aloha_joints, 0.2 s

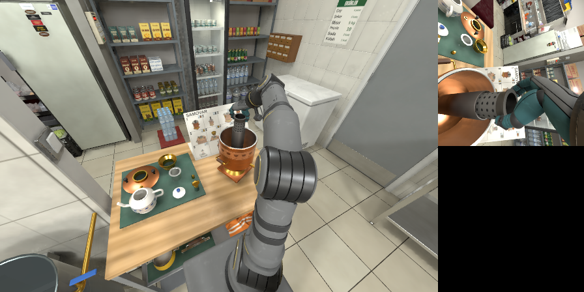R joints 40 9 6 80 33 61 -89, 504 -203 1217, 27 -30 -91, 79 61 3, 45, tips 13 10 105, 18 68 105, 4 67 105. Torso joints 579. Base. Camera 16 123 1559, 68 -31 -66, -42 -91 0
[0.705, 0.162, 0.113, 1.395, 0.581, 1.056, -1.549, 0.56, 0.013, 0.010, 0.105, 0.018, 0.068, 0.105, 0.004, 0.067, 0.105, 0.579, 0.000, 0.000, 0.000]

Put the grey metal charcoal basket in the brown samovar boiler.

[0.710, 0.151, 0.116, 1.508, 0.616, 0.974, -1.616, 0.37, 0.014, 0.031, 0.102, 0.017, 0.053, 0.103, 0.004, 0.058, 0.103, 0.579, 0.000, 0.000, 0.000]
